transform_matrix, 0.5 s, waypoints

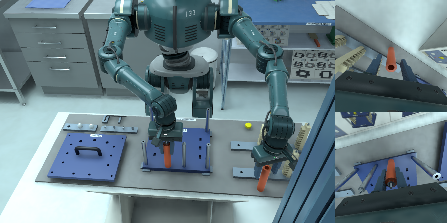R 569 1 112, 0 0 -100, 0 -100 0, 23. L 635 333 106, 0 0 -100, 34 -94 0, 52. Base. Camera 1233 100 901, -74 -10 -67, -10 99 -4
right matrix: 1.000 -0.001 0.000 0.569 -0.001 -1.000 0.001 0.001 0.000 -0.001 -1.000 0.112; gripper: 0.023
left matrix: 0.940 0.340 -0.005 0.635 0.340 -0.940 -0.005 0.333 -0.006 0.003 -1.000 0.106; gripper: 0.052
base: 0.000 0.000 0.000

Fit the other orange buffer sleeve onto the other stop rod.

right matrix: 1.000 -0.001 0.000 0.569 -0.001 -1.000 0.002 0.001 0.000 -0.002 -1.000 0.111; gripper: 0.000
left matrix: 0.940 0.340 -0.004 0.635 0.340 -0.940 -0.004 0.333 -0.005 0.003 -1.000 0.092
